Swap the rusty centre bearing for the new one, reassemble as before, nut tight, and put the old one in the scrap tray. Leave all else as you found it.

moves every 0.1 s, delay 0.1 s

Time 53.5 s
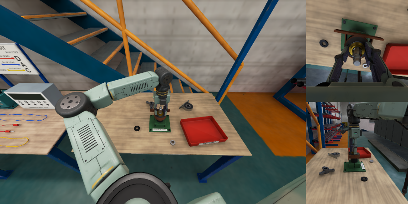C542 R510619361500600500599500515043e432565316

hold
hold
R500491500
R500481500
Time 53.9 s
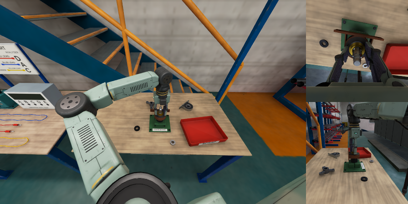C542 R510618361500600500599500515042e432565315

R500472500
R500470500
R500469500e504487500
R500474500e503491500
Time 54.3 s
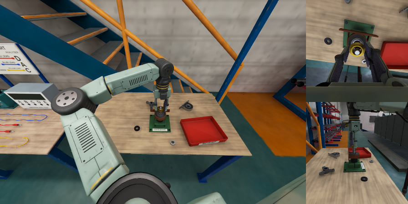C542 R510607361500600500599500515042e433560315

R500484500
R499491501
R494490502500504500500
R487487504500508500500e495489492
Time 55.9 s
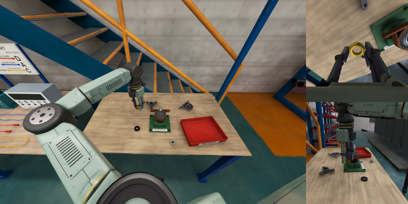C542 R470623375500600500583500444042e419568301

R483542506500510501500
R488539504500507500500
R492533502500504500500
R495526501501502500500
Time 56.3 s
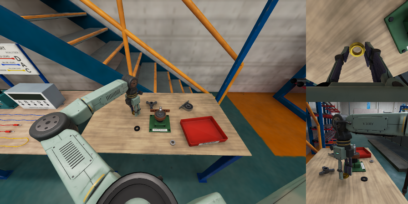C542 R465638377500600500576500435042e418575300

R498519501
R500512501500501500500
R500506500
hold
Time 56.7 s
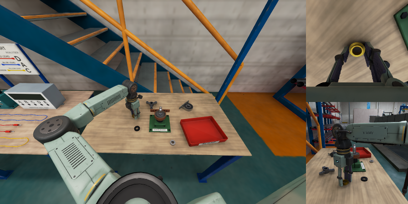C542 R464645377500600500575500434042e418579300

hold
R500501500500500500510
R500501500500500500508
hold
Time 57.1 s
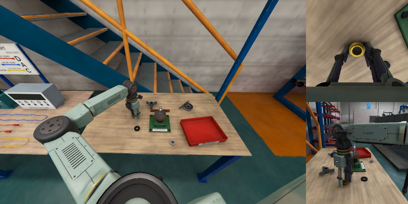C542 R464645377500600500575500434049e418579300

hold
R501494500500500500507
R501485500
R502473499500501500509
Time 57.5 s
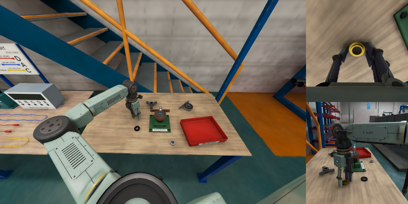C542 R464643377500600500575500434056e418578300

R505461498500503500500
R512453496500507500507
R520451493500511500500e505479504
R527454491499514500512
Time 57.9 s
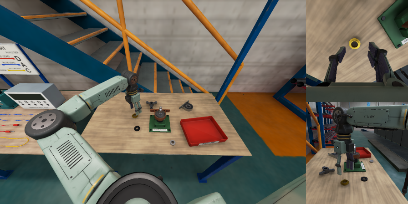C542 R468627376500600500570501429066e418571300

R532457490499517500500
R534463489500519500513
R534468488500519500500
R535472488499519500513
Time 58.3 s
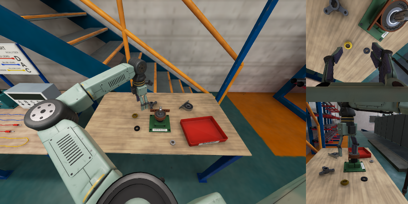C542 R483608371499600501547501412083e423561305

R535477488499519500500
R535481488500519499509e514486511
R534484489500519499500e514486510
R532488489500518500500
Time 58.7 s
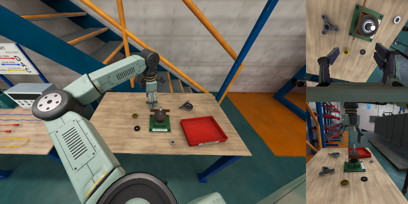C542 R497599366500600500522500402095e429555309

R530495490499517500500
R526503491499515499500
R520513493500511499500
R513522496500507500500
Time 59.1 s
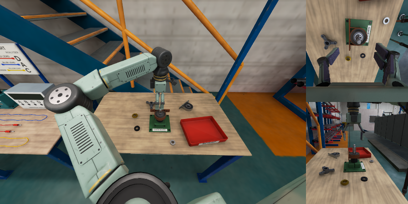C542 R508600362500600500500500400095e434556314

R506529498
R501532499
R499533500
R499532501
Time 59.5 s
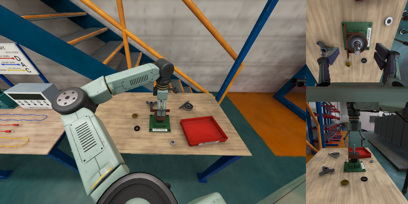C542 R510613362499600500498500400095e433562315

R500531500
R500526500
R500520500
R500512500
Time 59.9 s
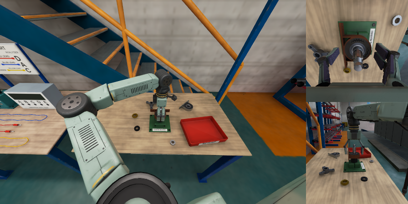C542 R510623362500600500498500400095e432566316

hold
hold
R500500500500500500468
hold
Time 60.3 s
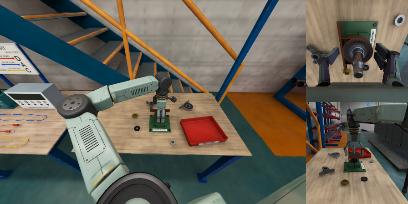C542 R510625362500600500498500400095e432568316

R500501500
hold
hold
hold
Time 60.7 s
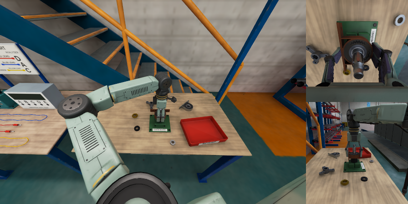C542 R510626362500600500498500400077e432568316

hold
hold
hold
hold
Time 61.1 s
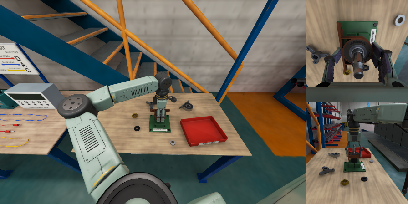C542 R510626362500600500498500400077e432568316

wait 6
R500498500
R500496500
R500492500
R500488500
R500484500
R500480500
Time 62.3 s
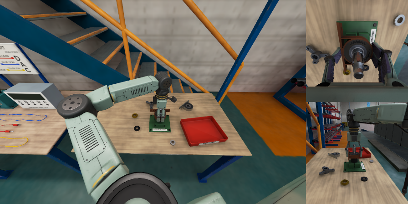C542 R510625361499600499498499400077e432567315

R500479500
R500482500
R500485499
hold
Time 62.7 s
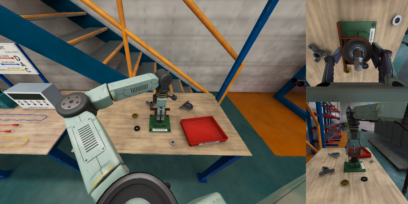C542 R510622361499600499498499400077e432565315

R500481499
hold
hold
R500487500
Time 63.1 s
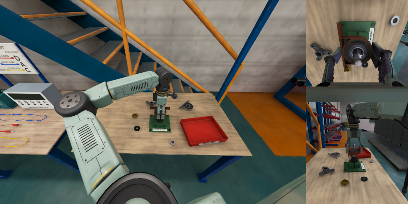C542 R510619361499600499498499400077e433564315

R500485499
R500483500
R500477500
R500467500
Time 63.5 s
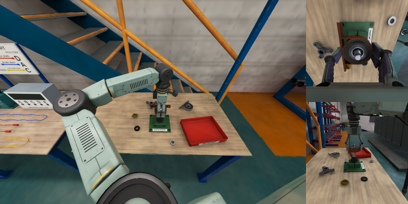C542 R510614361500600500498500400077e433562315

R501461499
R506461498
R513466496
R526478493
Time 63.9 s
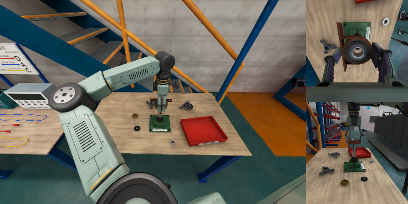C542 R510600361500600500498500400077e435555315

R538491489
R547506487e527501520
R550515486e530505522
R549522486e531506521
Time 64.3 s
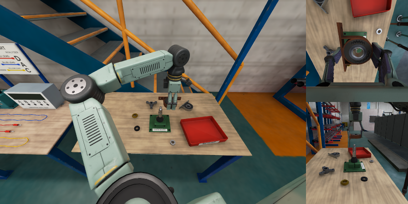C542 R525596357499600500498500400077e444551321

R548524486
R547526486
R546527488
R545529488
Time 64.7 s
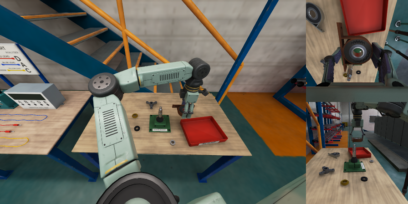C542 R548609351499600500498500400077e463555331

R545530488
R540528488
R535525490
R529520492
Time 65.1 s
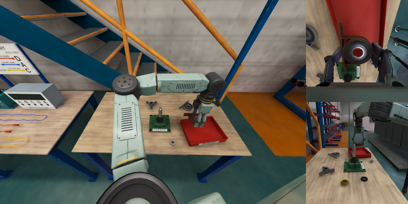C542 R566622346499600499498499400077e478561336

R523516494
R517511495
R511507497
R506501498
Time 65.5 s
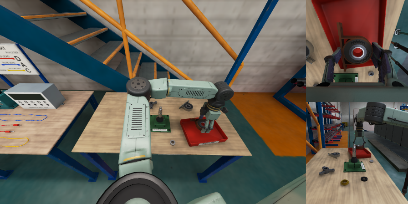C542 R575630344499600499498499400077e485564338

hold
hold
hold
hold
R500505500
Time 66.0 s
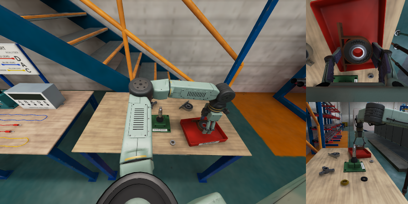C542 R576630343500600500498499400077e486564338

R499513500
R499518500
R500518500
R500519499
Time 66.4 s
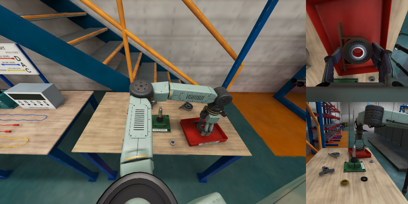C542 R575636343500600499498499400077e486566338

R500519499
R500514499
R500510500
R500504500
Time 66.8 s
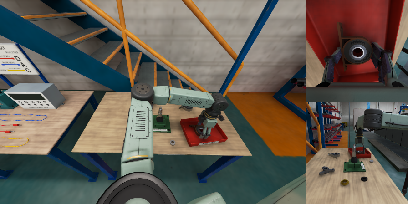C542 R575644343500600500498500400077e486571339

hold
hold
R500498500
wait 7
R500500500500500500510
R500500500500500500508
hold
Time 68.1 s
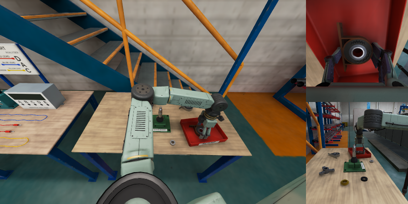C542 R576645343500600499498499400077e486571339

hold
R500498500500500500507
R500491500
R500484500501500500500
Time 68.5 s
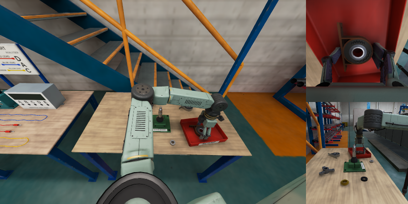C542 R576644343500600499498499400088e486570339

R500479500
R499477502500499500500
R499476510500496500500
R498479522500492500500
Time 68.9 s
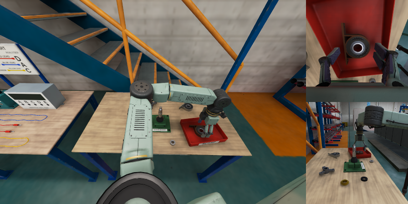C542 R576637344500600500498500400092e486567339

R496482536500486500500
R495486546500482500503
R495489551500480500500
R495493550500480500500
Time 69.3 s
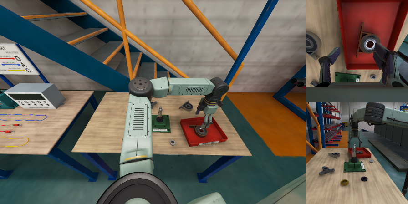C542 R574628360500600500520500402094e487564338

R495495550501481500500
R495497550501481500500
R495499548501481500500
R495501545501482500500
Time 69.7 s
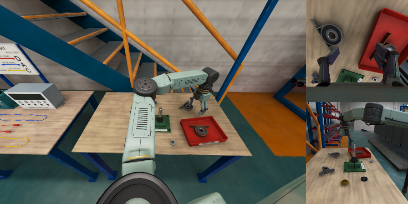C542 R572626378500600499544499410095e491564338

R496503541501484500500
R497505535501487500500
R498509526501490501500
R498511517501493501500
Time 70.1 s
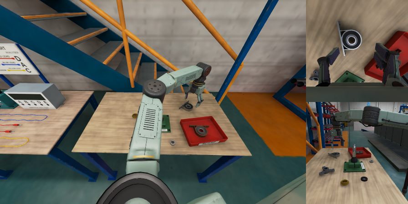C542 R570627397500600499565499424095e502568338

R500512508
R500512503
hold
R500503500
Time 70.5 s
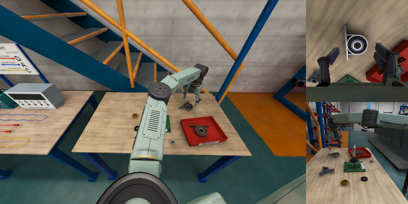C542 R570632400500600499568500427095e504570338

hold
hold
hold
R498515499500501500500
R497529498500502500500
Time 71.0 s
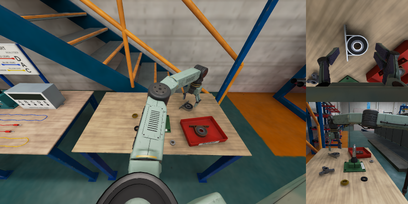C542 R570632400500600500568500427095e504570338

R497531498
R499522499
R500514500
R500510500
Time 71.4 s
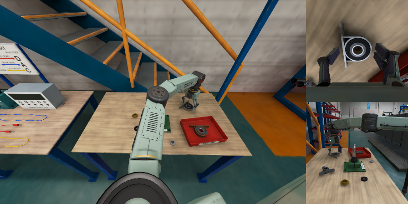C542 R569644399499600500567500425095e502576339

hold
R500501500
hold
R500500500500500500470
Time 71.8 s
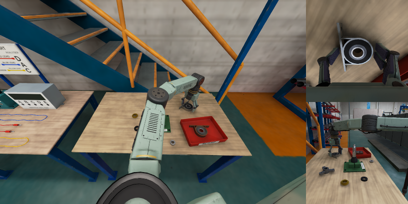C542 R569646399500600500567500425095e502576339

R500501500
hold
hold
hold
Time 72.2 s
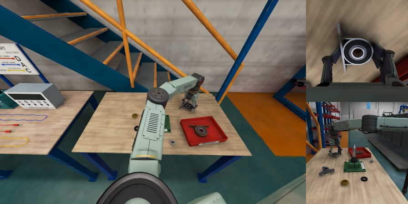C542 R569646399500600500567500425079e502576339

hold
hold
hold
hold
